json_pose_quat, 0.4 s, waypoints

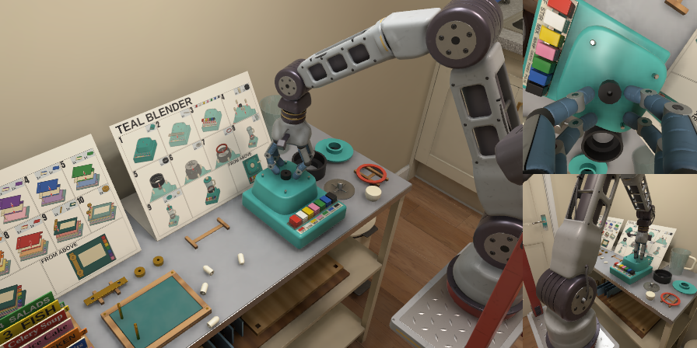R 819 128 120, 0 2 -100, 89 46 1, 34, tips 18 -25 147, 18 25 146, -18 24 147, -18 -24 147. Base. Camera 139 881 924, 56 -54 -63, -68 -73 2
{"arm": {"position": [0.819, 0.128, 0.120], "rotation": [0.004, -0.517, -0.856, -0.008], "gripper": 0.034, "thumb": [0.018, -0.025, 0.147], "index": [0.018, 0.025, 0.146], "middle": [-0.018, 0.024, 0.147], "ring": [-0.018, -0.024, 0.147]}, "base": [0.000, 0.000, 0.000]}

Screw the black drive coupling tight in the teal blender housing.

{"arm": {"position": [0.829, 0.141, 0.119], "rotation": [0.007, -0.096, -0.995, -0.005], "index": [0.018, 0.025, 0.147], "middle": [-0.018, 0.023, 0.146], "ring": [-0.018, -0.023, 0.146]}}
